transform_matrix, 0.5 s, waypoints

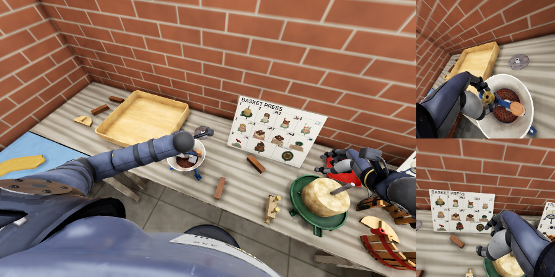R 450 -269 1099, 18 47 -87, 93 -37 0, 27, tips 15 18 125, 15 76 125, 6 44 74, -10 40 66, -21 39 60. L 450 237 958, 0 0 -100, -75 -66 0, 25, tips 18 -27 124, 24 -69 126, 6 -67 126, -10 -43 56, -22 -42 51. Base. Head 17 55. Camera 119 22 1568, 55 17 -82, 29 -96 0
right matrix: 0.321 0.929 0.185 0.450 0.804 -0.371 0.466 -0.269 0.501 -0.001 -0.866 1.099; gripper: 0.027; thumb: 0.015 0.018 0.125; index: 0.015 0.076 0.125; middle: 0.006 0.044 0.074; ring: -0.010 0.040 0.066; little: -0.021 0.039 0.060
left matrix: 0.662 -0.749 0.000 0.450 -0.749 -0.662 0.004 0.237 -0.003 -0.003 -1.000 0.958; gripper: 0.025; thumb: 0.018 -0.027 0.124; index: 0.024 -0.069 0.126; middle: 0.006 -0.067 0.126; ring: -0.010 -0.043 0.056; little: -0.022 -0.042 0.051
base: 0.000 0.000 0.000
head: 0.297 0.959

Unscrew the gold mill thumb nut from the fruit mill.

right matrix: 0.321 0.929 0.185 0.449 0.803 -0.371 0.466 -0.269 0.501 -0.001 -0.865 1.100; gripper: 0.028; index: 0.015 0.075 0.126; middle: 0.006 0.043 0.074
left matrix: 0.227 -0.974 -0.008 0.450 -0.974 -0.227 0.003 0.236 -0.005 0.007 -1.000 0.958; gripper: 0.039; thumb: 0.017 -0.020 0.124; index: 0.024 -0.075 0.125; middle: 0.007 -0.074 0.125; ring: -0.010 -0.041 0.060; little: -0.021 -0.039 0.056
